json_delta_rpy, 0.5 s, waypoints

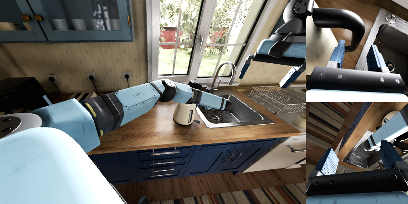R 602 -17 457, 0 0 -100, 0 100 0, 94. L 831 167 136, 41 77 -49, 89 -45 4, 50. Camera 135 55 590, 62 51 -59, 64 -77 0

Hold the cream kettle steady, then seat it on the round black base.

{"right": {"position": {"x": 0.1, "y": 0.1, "z": 0.0}}, "left": {"position": {"x": 15.8, "y": 44.5, "z": -4.4}, "rotation": {"roll": -0.1, "pitch": 0.0, "yaw": 0.0}}}
